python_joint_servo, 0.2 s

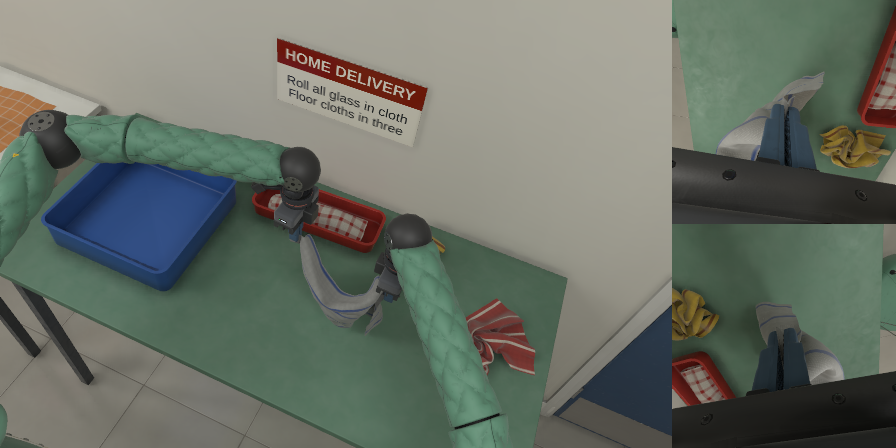R joints 79 57 -67 105 87 -104 -46, 762 -353 1128, 0 0 -100, -100 -5 0, 3. L joints 99 17 -90 91 98 -93 -16, 778 -105 1157, 0 1 -100, 100 0 0, 3. Torso joints 716. Camera 115 -472 2140, 58 24 -78, 47 -88 8
right.servo_j([1.379, 0.994, -1.167, 1.839, 1.522, -1.821, -0.800])
right.gripper.move(0.003)
left.servo_j([1.724, 0.301, -1.568, 1.591, 1.705, -1.615, -0.278])
left.gripper.move(0.003)
torso.move(0.716)

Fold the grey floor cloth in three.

right.servo_j([1.462, 0.958, -1.209, 1.811, 1.564, -1.840, -0.756])
left.servo_j([1.748, 0.326, -1.554, 1.591, 1.727, -1.641, -0.299])
torso.move(0.720)
